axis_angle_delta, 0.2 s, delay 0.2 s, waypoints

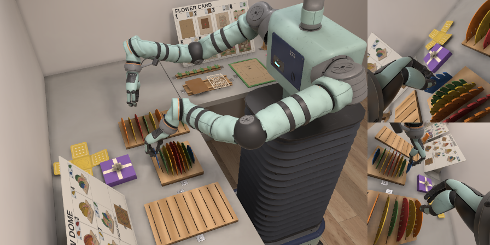R 583 -218 173, 0 -1 -100, 54 84 -1, 16, tips 12 25 105, 17 54 105, 4 54 105. L 571 -10 91, 1 0 -100, -100 -1 -1, 0, tips 13 -33 104, 19 -43 106, 3 -44 105. Base. Camera 721 828 972, -22 -72 -66, -94 33 -4

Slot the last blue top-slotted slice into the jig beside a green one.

right position: 0.0 -0.1 0.0; gripper: 1.7; thumb: 0.0 0.0 0.0; index: 0.0 0.0 0.0; middle: 0.0 -0.1 0.0
left position: 0.0 0.0 -0.3; rotation: -0.47 -0.85 -0.23 0.2; gripper: 0.1; thumb: 0.1 -0.8 -0.3; index: -0.1 0.5 -0.3; middle: 0.0 0.2 -0.2
base: 0.1 0.0 0.0
